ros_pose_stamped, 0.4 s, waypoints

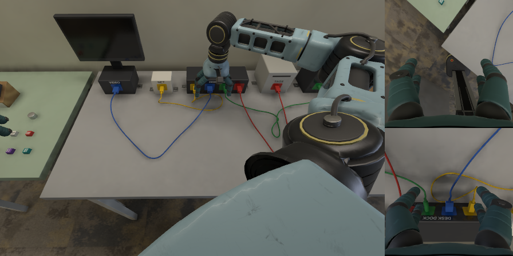R 433 -418 76, 2 1 -100, 60 80 2, 102, tips 19 -60 130, 19 58 131, -19 60 130, -19 -60 130. L 489 173 263, 0 0 -100, 0 -100 0, 112, tips 19 66 131, 19 -66 131, -19 -66 131, -19 66 131. Base. Head -40 55. Camera 110 -48 527, 44 -37 -82, -64 -77 0
right_pose: {position: {x: 0.4333, y: -0.4177, z: 0.0764}, orientation: {x: 0.317, y: 0.948, z: 0.009, w: 0.007}}
right_gripper: {position: 0.1019}
right_thumb: {thumb_x: 0.0189, thumb_y: -0.0598, thumb_z: 0.1303}
right_index: {index_x: 0.0186, index_y: 0.0583, index_z: 0.1308}
right_middle: {middle_x: -0.0186, middle_y: 0.0598, middle_z: 0.1304}
right_ring: {ring_x: -0.0186, ring_y: -0.0597, ring_z: 0.1304}
left_pose: {position: {x: 0.4892, y: 0.1726, z: 0.2626}, orientation: {x: -1.000, y: 0.000, z: 0.002, w: 0.001}}
left_gripper: {position: 0.1117}
left_thumb: {thumb_x: 0.0186, thumb_y: 0.0661, thumb_z: 0.1310}
left_index: {index_x: 0.0186, index_y: -0.0661, index_z: 0.1310}
left_middle: {middle_x: -0.0186, middle_y: -0.0661, middle_z: 0.1310}
left_ring: {ring_x: -0.0186, ring_y: 0.0661, ring_z: 0.1310}
base: {forward: 0.0000, left: 0.0000, turn_left: 0.000}
head: {pan: -0.698, tilt: 0.961}

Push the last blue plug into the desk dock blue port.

right_pose: {position: {x: 0.3353, y: -0.4470, z: 0.1103}, orientation: {x: 0.318, y: 0.948, z: 0.004, w: 0.003}}
right_gripper: {position: 0.1000}
right_thumb: {thumb_x: 0.0189, thumb_y: -0.0586, thumb_z: 0.1313}
right_index: {index_x: 0.0186, index_y: 0.0587, index_z: 0.1307}
right_middle: {middle_x: -0.0186, middle_y: 0.0587, middle_z: 0.1306}
right_ring: {ring_x: -0.0186, ring_y: -0.0582, ring_z: 0.1309}
left_pose: {position: {x: 0.4895, y: 0.1731, z: 0.2624}, orientation: {x: -1.000, y: 0.000, z: 0.001, w: 0.000}}
base: {forward: -0.0003, left: -0.0001, turn_left: 0.000}
head: {pan: -0.690, tilt: 0.959}
